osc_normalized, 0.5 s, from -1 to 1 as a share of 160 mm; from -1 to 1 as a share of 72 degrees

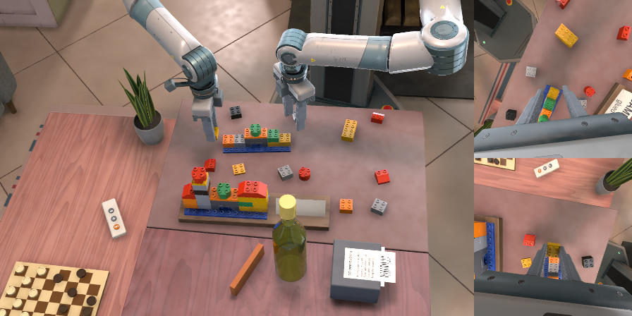R 629 -196 67, 0 -1 -100, -98 -21 0, 31. L 541 18 91, 0 0 -100, 66 75 0, 51. Base. Camera 1542 347 1323, -54 -28 -80, -35 93 -10

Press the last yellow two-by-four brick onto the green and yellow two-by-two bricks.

[-0.237, 0.675, 0.162, -0.001, 0.004, 0.043, 0.99, -0.278, 0.597, -0.146, 0.000, -0.001, 0.415, 0.21, 0.000, 0.000, 0.000]
